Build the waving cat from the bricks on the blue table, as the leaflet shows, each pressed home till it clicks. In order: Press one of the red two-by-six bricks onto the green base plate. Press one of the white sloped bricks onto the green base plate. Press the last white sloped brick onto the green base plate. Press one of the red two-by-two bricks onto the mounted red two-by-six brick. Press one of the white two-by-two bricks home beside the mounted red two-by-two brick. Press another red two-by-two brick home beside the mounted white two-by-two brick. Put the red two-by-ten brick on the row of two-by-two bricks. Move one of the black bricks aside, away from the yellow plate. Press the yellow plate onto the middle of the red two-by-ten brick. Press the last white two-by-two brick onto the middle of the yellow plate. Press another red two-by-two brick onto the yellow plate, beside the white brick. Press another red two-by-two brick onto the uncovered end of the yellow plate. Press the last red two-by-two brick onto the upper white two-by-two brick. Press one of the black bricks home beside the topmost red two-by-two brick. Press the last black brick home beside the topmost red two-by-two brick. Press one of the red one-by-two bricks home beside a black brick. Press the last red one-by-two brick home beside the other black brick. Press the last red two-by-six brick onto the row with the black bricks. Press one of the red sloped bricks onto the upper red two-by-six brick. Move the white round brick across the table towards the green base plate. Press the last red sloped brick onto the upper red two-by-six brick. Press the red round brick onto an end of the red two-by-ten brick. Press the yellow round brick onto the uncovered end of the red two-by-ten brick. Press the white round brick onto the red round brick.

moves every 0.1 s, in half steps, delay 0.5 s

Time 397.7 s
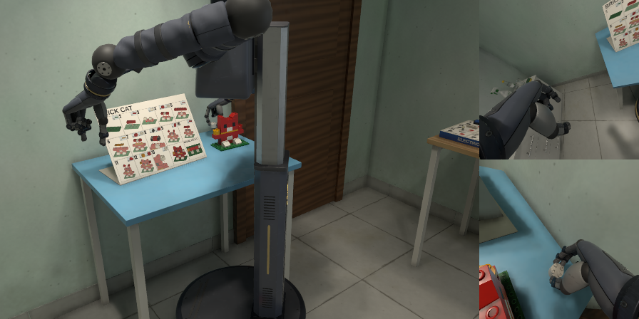C522 R463660753492598481407500536025t515526624i524565625m506566625r490542556l478542551e531596691 L408585495500600500588500452031t515485624i515422625m506457574r490460566l479460559e502513470

R500526500
R500520500
R500512500
R500506500
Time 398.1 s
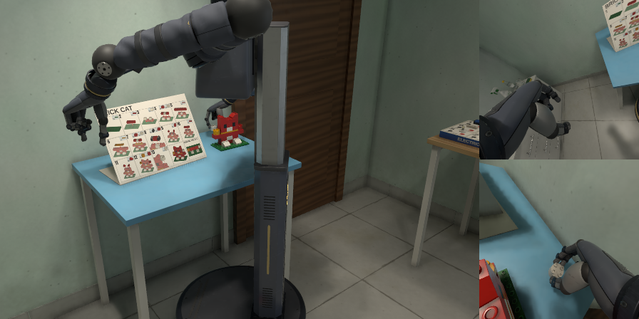C522 R463664753492598481407500536025t515526624i524565625m506566625r490542556l478542551e530597690 L408585495500600500588500452031t515485624i515422625m506457574r490460566l479460559e502513470

hold
R500502500
hold
hold
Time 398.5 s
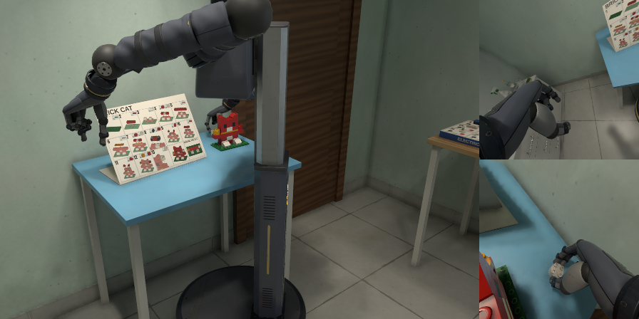C522 R463670753492598481407500536025t515526624i524565625m506566625r490542556l478542551e527599690 L408585495500600500588500452031t515485624i515422625m506457574r490460566l479460559e502513470

R501502502
R500504500
R500502500
hold
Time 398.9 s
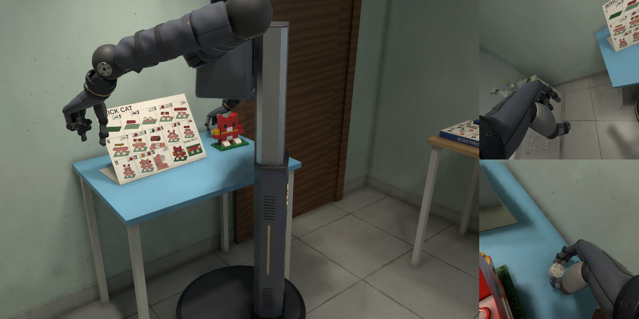C522 R463670753492598481407500536025t515526624i524565625m506566625r490542556l478542551e526599690 L408585495500600500588500452031t515485624i515422625m506457574r490460566l479460559e502513470

hold
R500502500
R500504500
R500504500
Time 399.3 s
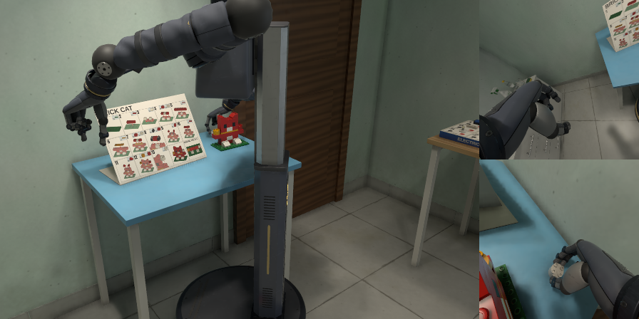C522 R463671753492598481407500536025t515526624i524565625m506566625r490542556l478542551e526599690 L408585495500600500588500452031t515485624i515422625m506457574r490460566l479460559e502513470

hold
hold
hold
R500502500
R500504500
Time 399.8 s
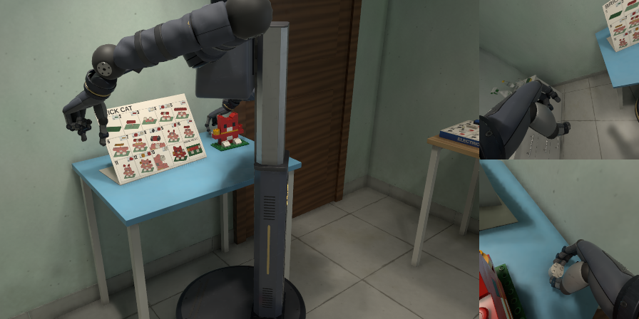C522 R463671753492598481407500536025t515526624i524565625m506566625r490542556l478542551e526599690 L408585495500600500588500452031t515485624i515422625m506457574r490460566l479460559e502513470

hold
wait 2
R500502500
R500504500
R500504500
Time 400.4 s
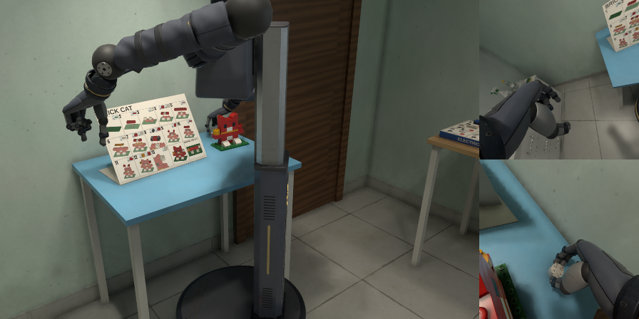C522 R463672753492598481407500536025t515526624i524565625m506566625r490542556l478542551e526600690 L408585495500600500588500452031t515485624i515422625m506457574r490460566l479460559e502513470

hold
Rt500512497i499494499
hold
hold
R500502500
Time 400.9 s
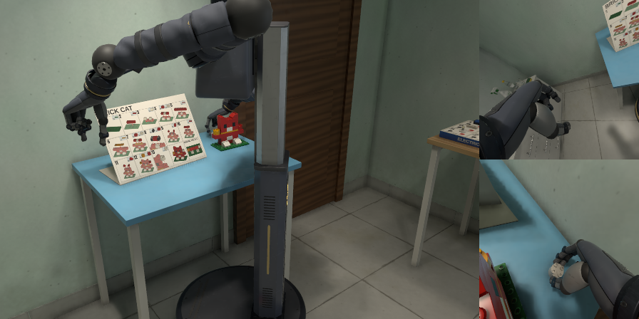C522 R463673753492598481407500536025t515526624i524565625m506566625r490542556l478542551e525600690 L408585495500600500588500452031t515485624i515422625m506457574r490460566l479460559e502513470

R500504500
R500504500
hold
hold
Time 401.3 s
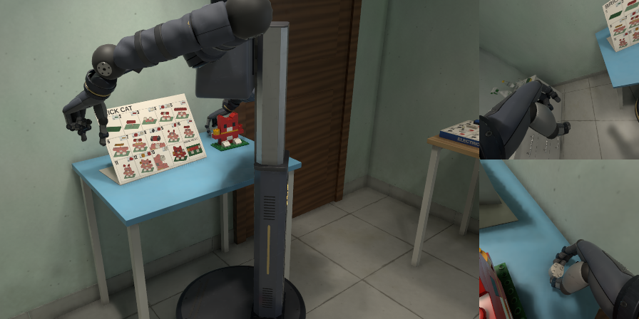C522 R463673753492598481407500536025t515526624i524565626m506567625r490542556l478542551e525600690 L408585495500600500588500452031t515485624i515422625m506457574r490460566l479460559e502513470

hold
R504472501499502498500
R515444500499506498500
R542434501500518500500
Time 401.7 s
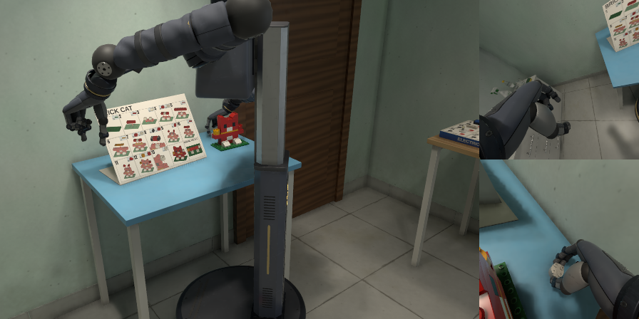C522 R463674753492598481407500536025t514526624i524565626m506567625r490542556l478542551e525600690 L408585495500600500588500452031t515485624i515422625m506457574r490460566l479460559e502513470

R568438497501530502500
R580440496500534500500
R582444495500534500500t502511497
R581446491498536501500
R580452481498536501500
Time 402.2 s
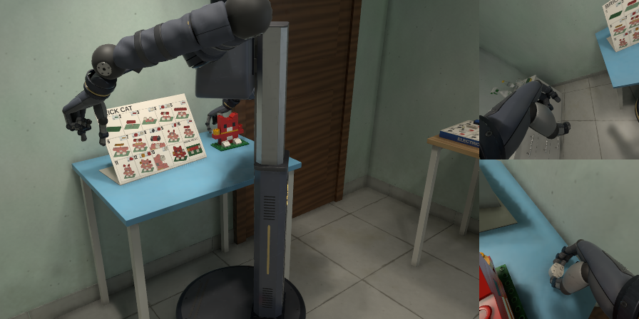C522 R465668753493598481407501538025t514526624i524565626m506567625r490542556l478542551e529598690 L408585495500600500588500452031t515485624i515422625m506457574r490460566l479460559e502513470

R573462465500534500500
R561474451502532499500
R534494453500524500500
R508510464500516500500
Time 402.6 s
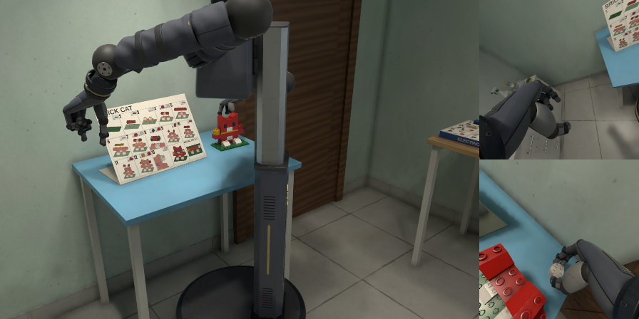C522 R480654752488598484419500559025t514526624i524565626m506567625r490542556l478542551e542593679 L408585495500600500588500452031t515485624i515422625m506457574r490460566l479460559e502513470

R499512484500508500500
hold
hold
hold
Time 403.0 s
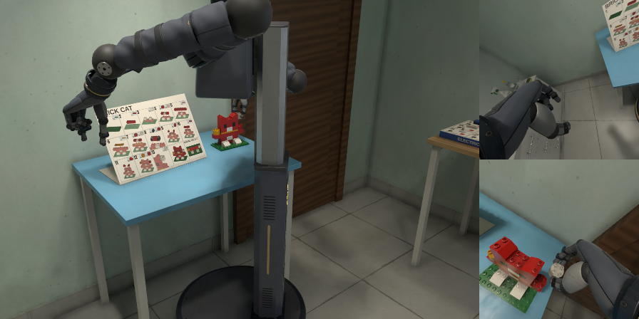C522 R496646745485598488437500578025t515526624i524565626m506567625r490542556l478542551e551588662 L408585495500600500588500452031t515485624i515422625m506457574r490460566l479460559e502513470

R499506498498502501500t502515496i499492497m499493498
R498512499500504500500t503526491i498486495m499488495r500500501l501500501
R498514501t505536485i497481493m499483493
R500514500t505536485r500501500
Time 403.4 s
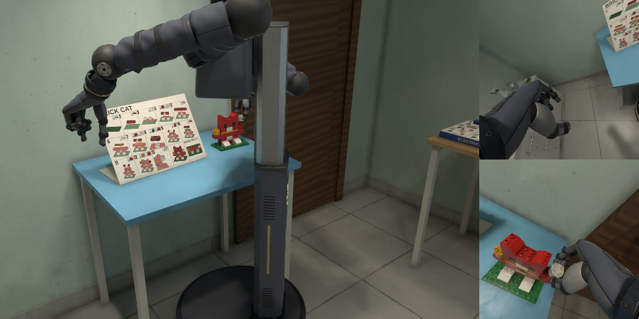C522 R497647741483598489443499582025t515526624i524565626m506567625r490542556l478542551e551589655 L408585495500600500588500452031t515485624i515422625m506457574r490460566l479460559e502513470

R500512500t504536485i497481493m500483493l500500499
R500508500
hold
hold
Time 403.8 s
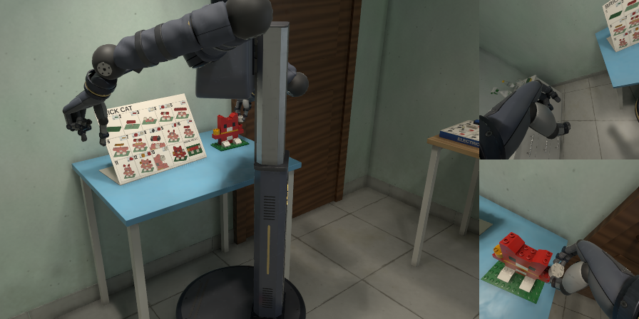C522 R497649741483598489445500583024t515526624i524565625m506566625r490542556l478542551e550590655 L408585495500600500588500452031t515485624i515422625m506457574r490460566l479460559e502513470

hold
R495500495
R489500491
R489500491
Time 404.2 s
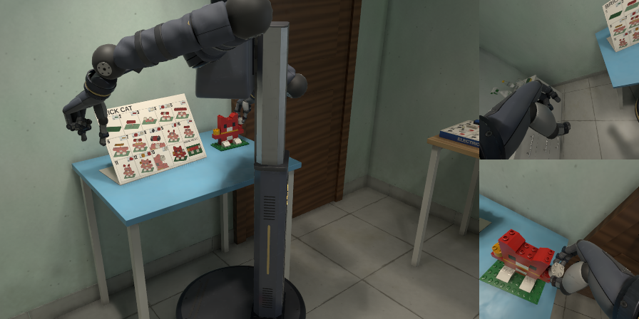C522 R497651741483598489445500583023t515527624i524565625m506566625r490543556l478542551e549591655 L408585495500600500588500452031t515485624i515422625m506457574r490460566l479460559e502513470

R492500494
hold
R498502501
R500506500
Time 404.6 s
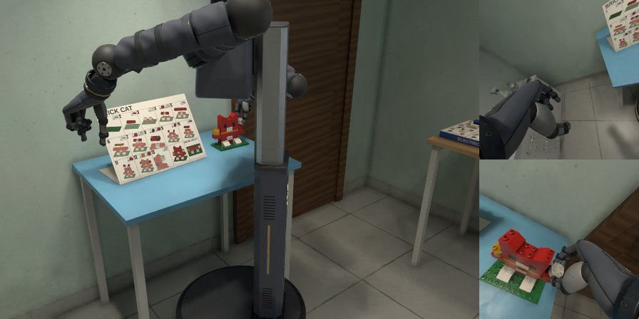C522 R497651740483598489445500583023t515527624i524565625m506566625r490543556l478542551e549591654 L408585495500600500588500452031t515485624i515422625m506457574r490460566l479460559e502513470

R500506500
R498504501
hold
R501502502
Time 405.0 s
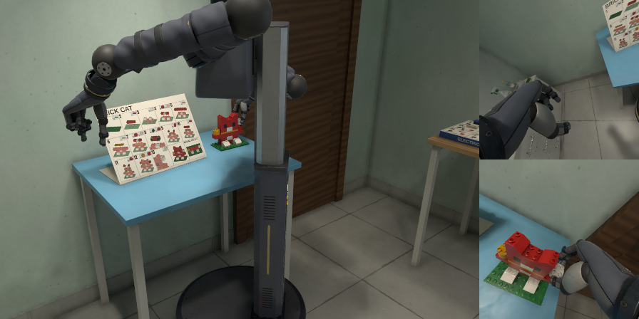C522 R495651739483598489445500583023t515527624i524565625m506566625r490543556l478542551e549591653 L408585495500600500588500452031t515485624i515422625m506457574r490460566l479460559e502513470

hold
R502500499
R501502498
R499508498
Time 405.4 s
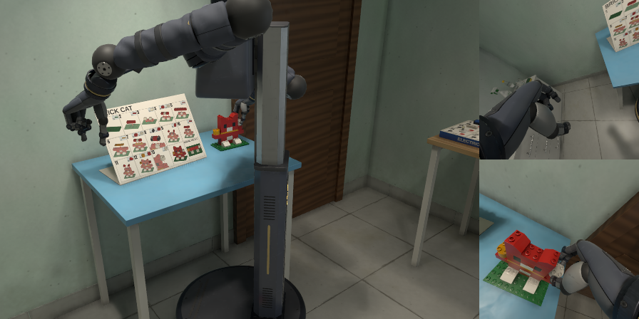C522 R495652739483598489445500583023t515527624i524565625m506566625r490543556l478542551e549591653 L408585495500600500588500452031t515485624i515422625m506457574r490460566l479460559e502513470

R498516501
R498524501498502499500
R498528499
R498526499
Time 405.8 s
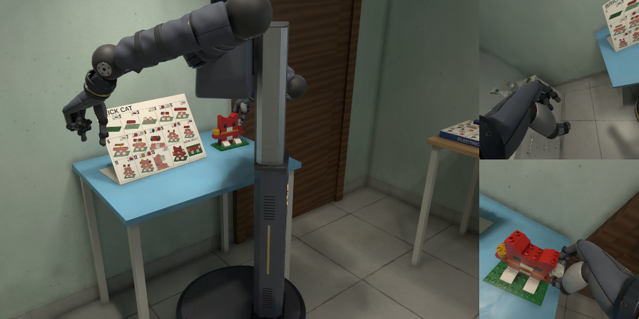C522 R495652739483598489445500583023t515527624i524565625m506566625r490543556l478542551e549591654 L408585495500600500588500452031t515485624i515422625m506457574r490460566l479460559e502513470

hold
R500520500
R500514500
R500510500
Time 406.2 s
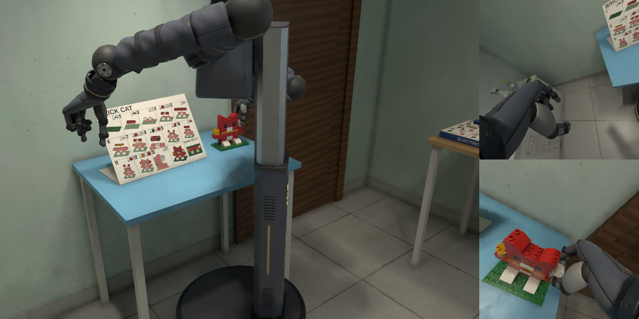C522 R495653739483598490446499584023t515527624i524564625m506566624r490543556l478542551e548592654 L408586494500600500588500452031t515485624i515422625m506457574r490460566l479460559e502512470

R500508500
R500508500
hold
hold
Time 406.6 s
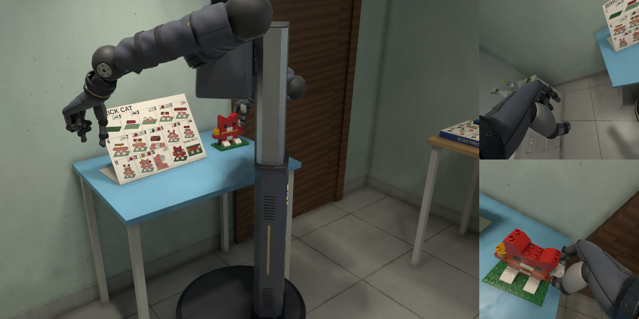C522 R495653739483598490446500584023t515527624i524564625m506565624r490543556l478542551e548592654 L408586495500600500588500452031t515485624i515422625m506457574r490460566l479460559e502512470

hold
R500510500
R498516499
R498522499
R498528499
R498532499
R498532499
hold
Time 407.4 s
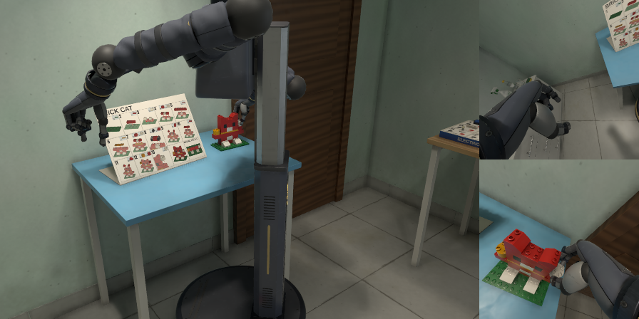C522 R495653739484598489446500584023t515527624i524564625m506565624r490543556l478542551e548592654 L408585495500600500588500452031t515485624i515422625m506457574r490460566l479460559e502513470

R499526498
R499520498
R499516498
R500514500
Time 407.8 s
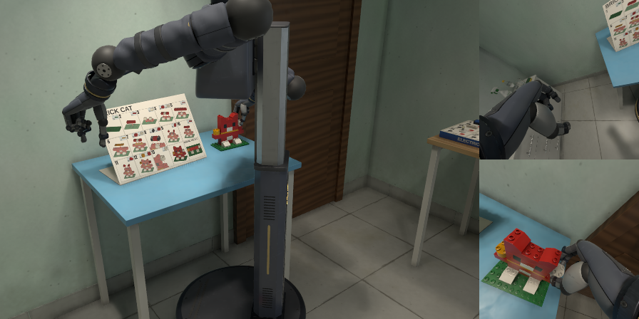C522 R495654739483598490446499584023t515526624i524564625m506565624r490543556l478542551e548592654 L408586494500600500588500452031t515485624i515422625m506457574r490460566l479460559e502512470

hold
R499514498
hold
hold
R499508498t502520494i498491497m499492497
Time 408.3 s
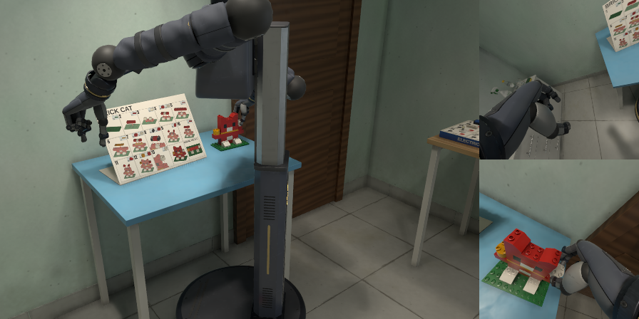C522 R495653739483598490446500584023t515526624i524564625m506565624r490543556l478542551e548592654 L408586495500600500588500452031t515485624i515422625m506457574r490460566l479460559e502513470

R499504498t500501500i500499500m500499500
R500502500t500498500i500501500m500501500
Rt500497500i500502500m501502500
R499500498t500497500i500504500m500504500
R502496499500498500500t500493500i500508500m500508500r500499502l500499501
R517478510502496499500t500486500i500517500m500518500r500498506l501497503e510490505
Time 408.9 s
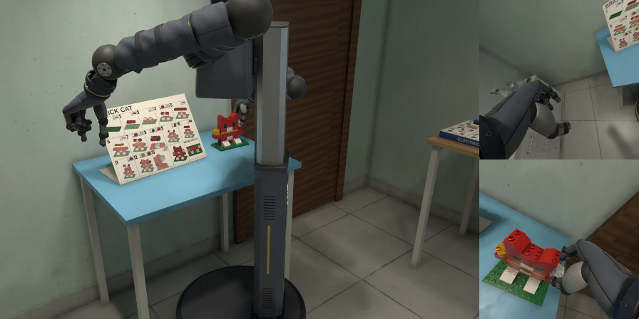C522 R495653739484598489446500584024t515526624i524564625m506566624r490543556l478542551e548592654 L408585495500600500588500452031t515485624i515422625m506457574r490460566l479460559e502513470

R537460521501494498500m500514501r500499504l501498505e520476513
R554454520505482495500r500497504
R563458515508472491500r500498504l500500502
R566468512509470489500l500500502e524466510
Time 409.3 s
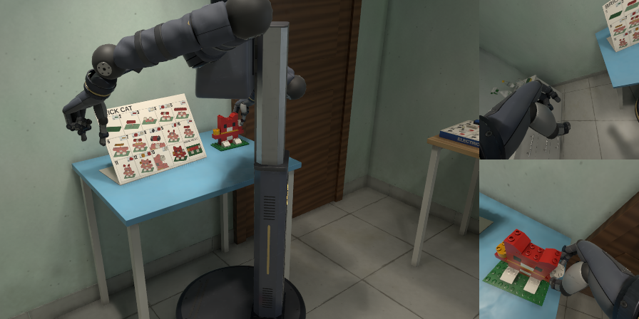C522 R494653739484598489445501584031t515522624i524568625m506569624r490543556l478542551e548592654 L408585495500600500588500452031t515485624i515422625m506457574r490460566l479460559e502513470

R566476506509468489500e506492500
R569484501510468491500r500501502l501500502e493512491
R570492499510470491500e493512491
R564498498509476493500l501500502e493510496
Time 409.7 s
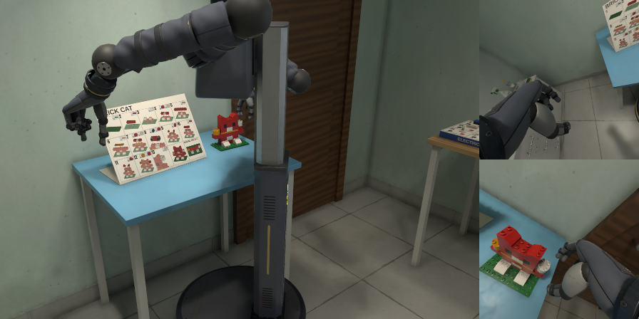C522 R504645742488599490437500578059t515510624i524583625m506584625r490540562l479539556e553587656 L408585495500600500588500452031t515485624i515422625m506457574r490460566l479460559e502513470

R551502498507482496500e491512496
R529504498503490497500l500500501e493510498
hold
hold
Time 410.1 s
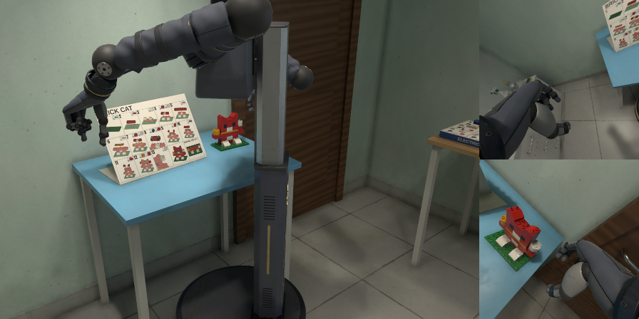C522 R519640744497600496421500561060t515509624i524584625m506584625r490540565l479539558e555583656 L408585495500600500588500452031t515485624i515422625m506457574r490460566l479460559e502513470

hold
hold
hold
hold
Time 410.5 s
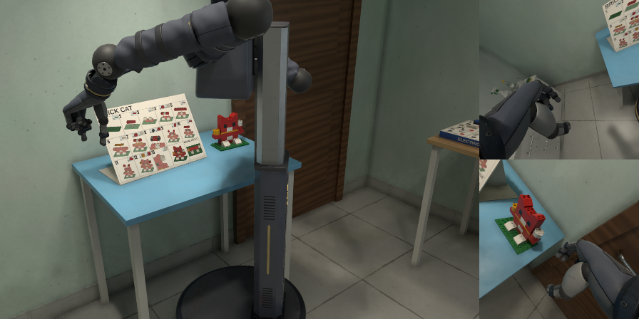C522 R528640743500600500415500552060t515509624i524584625m506584625r490540566l479539559e553586655 L408585495500600500588500452031t515485624i515422625m506457574r490460566l479460559e502513470

hold
hold
hold
hold
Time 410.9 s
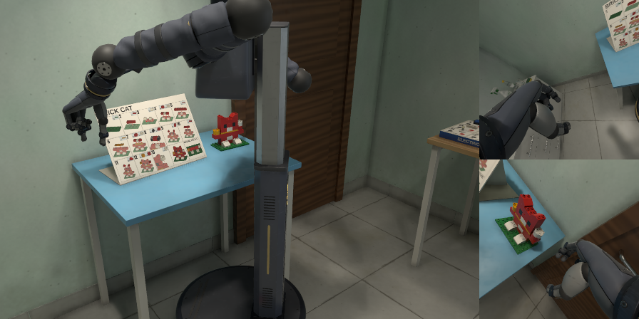C522 R528640743500600500415500552060t515509624i524584625m506584625r490540566l479539559e553586656 L408585495500600500588500452031t515485624i515422625m506457574r490460566l479460559e502513470

hold
hold
hold
hold
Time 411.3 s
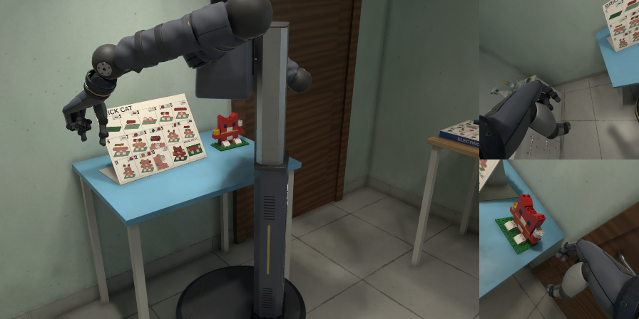C522 R528640743500600500415500552060t515509624i524584625m506584625r490540566l479539559e553586656 L408585495500600500588500452031t515485624i515422625m506457574r490460566l479460559e502513470

done
